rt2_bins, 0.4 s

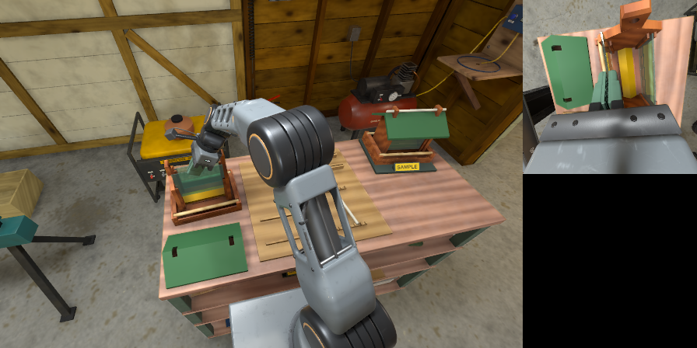R 543 247 1068, -4 53 -85, 100 8 0, 2. Base. Head -12 48. Camera 17 150 1600, 65 -14 -74, -21 -98 0

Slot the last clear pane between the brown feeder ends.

0 128 128 97 128 128 128 255 128 128 128 128 128
